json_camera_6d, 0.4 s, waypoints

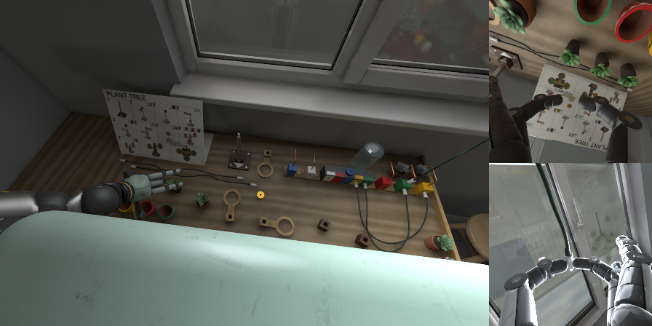R 577 -247 190, -41 -70 59, -90 19 -39, 6, tips 0 -13 128, 23 77 146, 0 11 131, -23 76 146. L -316 63 667, 9 -11 99, -98 14 10, 22, tips 0 21 129, 23 -103 129, 0 -19 131, -23 -103 129. Base. Camera 1555, 0 -49 -87
{"right": {"position": [0.577, -0.247, 0.190], "rotation": [-0.161, 0.692, 0.704, -0.899, 0.191, -0.393], "gripper": 0.006, "thumb": [0.000, -0.013, 0.128], "index": [0.023, 0.077, 0.146], "middle": [0.000, 0.011, 0.131], "ring": [-0.023, 0.076, 0.146]}, "left": {"position": [-0.316, 0.063, 0.667], "rotation": [0.154, 0.984, 0.093, -0.984, 0.145, 0.102], "gripper": 0.022, "thumb": [0.000, 0.021, 0.129], "index": [0.023, -0.103, 0.129], "middle": [0.000, -0.019, 0.131], "ring": [-0.023, -0.103, 0.129]}, "base": [0.000, 0.000, 0.000]}

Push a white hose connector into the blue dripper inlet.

{"right": {"position": [0.567, -0.190, 0.185], "rotation": [-0.180, 0.681, 0.710, -0.905, 0.167, -0.390], "gripper": 0.000, "thumb": [0.000, 0.002, 0.118], "index": [0.023, 0.078, 0.146], "middle": [0.000, -0.012, 0.114], "ring": [-0.023, 0.077, 0.146]}, "left": {"position": [-0.316, 0.063, 0.668], "rotation": [0.155, 0.984, 0.092, -0.984, 0.145, 0.103], "gripper": 0.021, "thumb": [0.000, 0.021, 0.129], "index": [0.023, -0.102, 0.129], "middle": [0.000, -0.019, 0.131], "ring": [-0.023, -0.103, 0.129]}, "base": [0.000, 0.000, 0.000]}
